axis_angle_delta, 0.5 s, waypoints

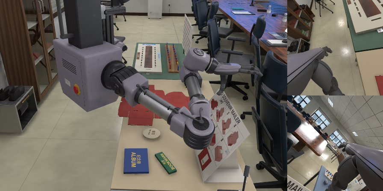R 414 -496 1185, 27 -48 -84, 66 -54 52, 96, tips 15 -37 107, 29 133 104, 5 134 105, -19 133 102, -45 125 81. L 537 542 876, -6 -43 -90, -24 -87 43, 96, tips 15 38 107, 29 -132 105, 5 -133 106, -19 -133 102, -45 -124 83. Base. Camera -521 -983 1664, 57 67 -47, 76 -65 1

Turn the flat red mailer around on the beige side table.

right position: -0.1 -0.1 0.0; rotation: -0.40 -0.42 0.82 0.1; thumb: 0.0 -0.1 0.0; index: 0.0 0.0 0.0; middle: 0.0 0.0 0.0; ring: 0.0 0.0 0.0; little: 0.0 0.0 0.0
left position: -0.2 -0.1 -0.2; rotation: -0.35 0.93 -0.11 0.1; thumb: 0.0 0.0 0.0; index: 0.0 0.0 0.0; middle: 0.0 0.0 0.0; ring: 0.0 0.0 0.0; little: 0.0 0.0 0.0
base: -11.1 9.6 12.2
